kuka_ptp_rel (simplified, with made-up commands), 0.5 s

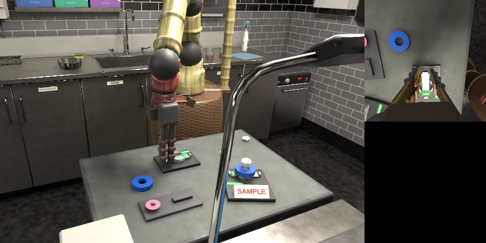R joints 10 14 40 76 0 50 58, 629 -107 38, 0 0 -100, -93 -38 0, 25. Torso joints 208. Base. Camera 1378 -98 486, -91 5 -41, 4 100 3

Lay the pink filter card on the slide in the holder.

PTP_REL {A1 0.00, A2 -0.11, A3 0.05, A4 0.07, A5 0.00, A6 -0.03, A7 -0.01}
GRIP(50.1)
